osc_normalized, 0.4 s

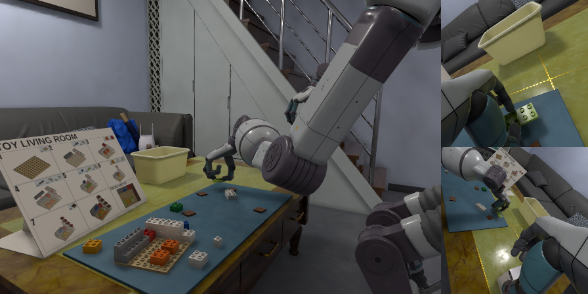R 543 -458 276, 0 0 -100, 70 71 0, 50, tips 22 23 153, 30 93 155, 6 93 154. L 743 -73 44, 0 0 -100, -95 -31 0, 13, tips 24 -34 134, 26 -80 136, 8 -54 83. Camera 105 865 369, 55 -82 -16, -83 -56 1

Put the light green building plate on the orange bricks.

[0.000, 0.000, 0.000, 0.000, 0.000, 0.000, 0.17, 0.000, 0.000, 0.000, 0.000, 0.000, 0.000, 0.000, 0.000, 0.000, -0.078, 0.199, 0.131, -0.008, -0.003, 0.000, 1.00, 0.000, 0.000, 0.000, 0.000, 0.000, 0.000, 0.000, -0.007, -0.013]
